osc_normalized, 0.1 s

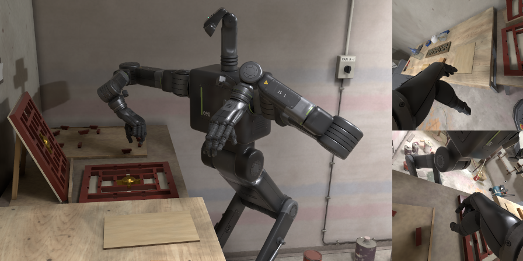R 235 -280 939, 1 1 -100, -44 90 0, 16, tips 15 25 124, 15 68 125, 6 44 74, -10 40 66, -21 39 59. L 337 254 1081, 0 0 -100, -100 0 0, 96, tips 15 12 123, 21 -106 124, 4 -106 125, -13 -107 122, -28 -104 102. Base. Camera 1240 1021 1497, -69 -66 -30, -70 72 2

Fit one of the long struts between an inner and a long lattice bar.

[-0.122, -0.121, -0.013, -0.002, 0.003, 0.058, 0.67, 0.000, 0.000, 0.000, 0.000, 0.000, 0.000, 0.000, 0.000, 0.000, 0.000, 0.000, 0.000, 0.000, 0.000, 0.000, -0.002, 0.000, 0.001, 0.000, 0.000, 0.000, -1.00, 0.000, 0.000, 0.000, 0.000, 0.000, 0.000, 0.000, 0.000, 0.000, 0.000, 0.000, 0.000, 0.000, 0.000, 0.000, 0.000, 0.000, 0.000]
